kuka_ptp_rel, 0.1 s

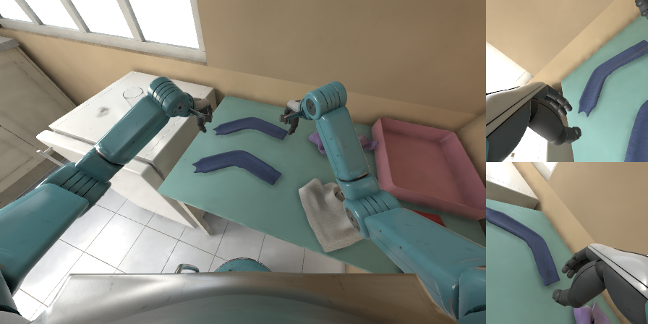R joints 44 13 -23 101 10 -90 23, 594 -168 925, 8 0 -100, 100 3 8, 36, tips 15 21 124, 21 72 125, 4 72 125. L joints 57 26 -46 96 29 -78 35, 604 136 925, 8 -1 -100, -98 18 -8, 35, tips 15 -22 124, 21 -72 125, 4 -72 125. Torso joints 290. Base. Head 0 55. Camera 147 0 1334, 57 0 -82, 0 -100 0

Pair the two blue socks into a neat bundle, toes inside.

R: PTP_REL {A1 1.50, A2 -0.26, A3 -1.90, A4 -4.86, A5 0.18, A6 2.77, A7 1.49}
R: GRIP(36.3)
L: PTP_REL {A1 0.99, A2 -3.28, A3 -1.21, A4 -5.99, A5 -1.30, A6 2.54, A7 -0.39}
L: GRIP(35.6)
